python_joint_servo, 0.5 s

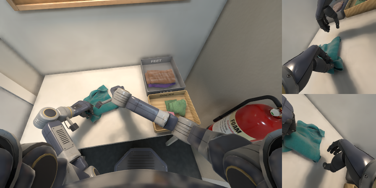R joints -15 32 -51 81 -2 -71 43, 447 146 892, 5 2 -100, 91 41 5, 44, tips 15 17 124, 21 76 125, 4 76 125, -13 77 122, -28 79 109. L joints 5 -5 35 107 41 -88 -68, 362 300 868, 5 -4 -100, -85 52 -7, 2, tips 17 -35 126, 21 -52 126, 4 -54 125, -13 -48 122, -28 -49 109. Torso joints 661. Base. Head 0 58. Camera 102 1 1507, 53 0 -85, 0 -100 0
right.servo_j([-0.254, 0.553, -0.884, 1.407, -0.040, -1.236, 0.758])
right.gripper.move(0.044)
right.move_thumb(0.015, 0.017, 0.124)
right.move_index(0.021, 0.076, 0.125)
right.move_middle(0.004, 0.076, 0.125)
right.move_ring(-0.013, 0.077, 0.122)
right.move_little(-0.028, 0.079, 0.109)
left.servo_j([0.096, -0.088, 0.614, 1.860, 0.722, -1.534, -1.185])
left.gripper.move(0.002)
left.move_thumb(0.017, -0.035, 0.126)
left.move_index(0.021, -0.052, 0.126)
left.move_middle(0.004, -0.054, 0.125)
left.move_ring(-0.013, -0.048, 0.122)
left.move_little(-0.028, -0.049, 0.109)
torso.move(0.661)
base.move(0.000, 0.000, 0.000)
head.move(-0.001, 1.012)

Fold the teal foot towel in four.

right.servo_j([-0.343, 0.568, -0.879, 1.333, -0.069, -1.237, 0.865])
left.gripper.move(0.000)
left.move_thumb(0.017, -0.057, 0.118)
left.move_index(0.020, -0.039, 0.121)
left.move_middle(0.004, -0.049, 0.123)
left.move_ring(-0.013, -0.047, 0.122)
